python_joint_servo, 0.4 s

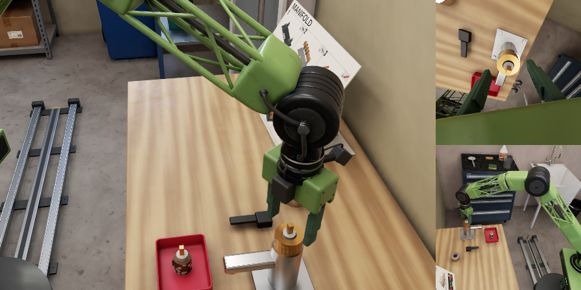R joints 9 42 80 0 58 121, 959 -139 1043, 0 0 -100, 77 -64 0, 70. Torso joints 621. Camera 908 -646 1616, -11 77 -63, 99 15 0
arm.servo_j([0.153, 0.727, 1.396, 0.001, 1.018, 2.115])
arm.gripper.move(0.070)
torso.move(0.621)

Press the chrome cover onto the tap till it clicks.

arm.servo_j([0.093, 0.697, 1.440, 0.020, 0.931, 1.561])
